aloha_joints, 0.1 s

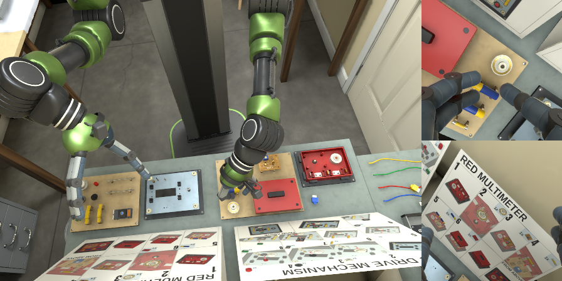R joints 14 -7 125 40 -105 28, 523 -215 357, 78 15 -61, 51 -72 48, 126, tips 0 -75 146, 12 74 147, -12 74 147. L joints -18 2 77 39 -51 111, 497 29 86, 11 -3 -99, 37 -92 7, 20, tips 0 17 143, 12 -20 145, -12 -20 145. Torso joints 843. Base. Camera 731 -19 845, -48 1 -88, 20 98 -10
[-0.313, 0.042, 1.342, 0.680, -0.894, 1.933, 0.16, 0.000, 0.017, 0.143, 0.012, -0.020, 0.145, -0.012, -0.020, 0.145, 0.252, -0.122, 2.179, 0.701, -1.827, 0.492, 1.00, 0.000, -0.075, 0.146, 0.012, 0.074, 0.147, -0.012, 0.074, 0.147, 0.843, 0.000, 0.000, 0.000]

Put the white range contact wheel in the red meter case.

[-0.319, 0.155, 1.150, 0.710, -0.853, 1.981, 0.23, 0.000, 0.024, 0.145, 0.012, -0.023, 0.146, -0.012, -0.023, 0.146, 0.253, -0.125, 2.182, 0.702, -1.827, 0.491, 1.00, 0.000, -0.075, 0.146, 0.012, 0.074, 0.147, -0.012, 0.074, 0.147, 0.843, 0.000, 0.000, 0.000]
